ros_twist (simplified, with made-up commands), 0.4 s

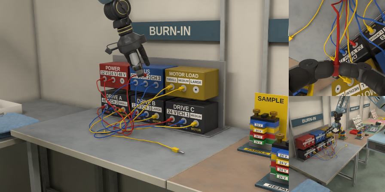R 803 -102 1112, 29 -14 -95, 64 77 8, 5, tips 0 -16 157, 30 126 155, 0 12 159, -30 126 155. Camera -127 -1266 1330, 62 76 -20, 77 -63 -3

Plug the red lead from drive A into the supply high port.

twist: {linear: {x: -0.006, y: 0.214, z: -0.015}, angular: {x: -0.02, y: 0.00, z: 0.69}}
gripper: {position: 0.000}
thumb: {thumb_x: 0.000, thumb_y: 0.000, thumb_z: 0.000}
index: {index_x: 0.000, index_y: 0.000, index_z: 0.000}
middle: {middle_x: 0.000, middle_y: 0.000, middle_z: 0.000}
ring: {ring_x: 0.000, ring_y: 0.000, ring_z: 0.000}
